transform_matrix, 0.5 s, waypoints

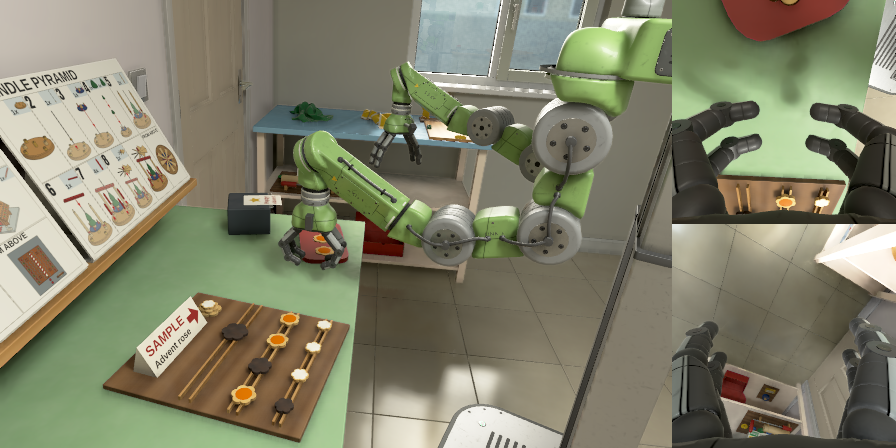R 594 -330 130, 0 0 -100, 60 80 0, 126, tips 18 -74 147, 18 74 147, -18 74 147, -18 -74 147. L 526 254 41, 0 0 -100, -95 -30 0, 44, tips 18 30 130, 18 -30 131, -18 -30 131, -18 30 131. Base. Camera 25 1065 566, 44 -80 -41, -86 -50 5
right matrix: -0.798 0.603 0.002 0.594 0.603 0.798 0.000 -0.330 -0.001 0.001 -1.000 0.130; gripper: 0.126; thumb: 0.018 -0.074 0.147; index: 0.018 0.074 0.147; middle: -0.018 0.074 0.147; ring: -0.018 -0.074 0.147
left matrix: 0.297 -0.955 0.000 0.526 -0.955 -0.297 0.001 0.254 -0.001 0.000 -1.000 0.041; gripper: 0.044; thumb: 0.018 0.030 0.130; index: 0.018 -0.030 0.131; middle: -0.018 -0.030 0.131; ring: -0.018 0.030 0.131
base: 0.000 0.000 0.000

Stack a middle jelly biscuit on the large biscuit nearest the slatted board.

right matrix: -0.798 0.603 0.002 0.594 0.603 0.798 -0.001 -0.330 -0.002 0.001 -1.000 0.130
left matrix: 0.420 -0.907 -0.002 0.480 -0.907 -0.420 0.003 0.389 -0.004 0.001 -1.000 0.037; thumb: 0.018 0.031 0.130; index: 0.018 -0.030 0.130; middle: -0.018 -0.030 0.130
